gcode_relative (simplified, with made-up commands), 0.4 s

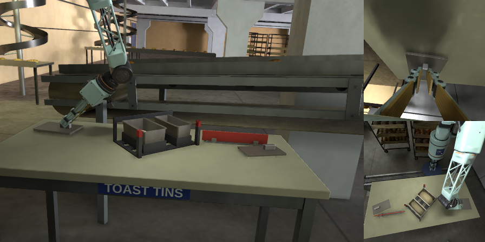R 912 21 46, 9 70 -70, -99 13 0, 16. Base. Camera -323 -491 423, 96 1 -27, 3 -100 6

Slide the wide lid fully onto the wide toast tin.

G91 G1 X-5.8 Y-10.4 Z75.5 A-0.1 B-0.4 C-0.9 S6.3
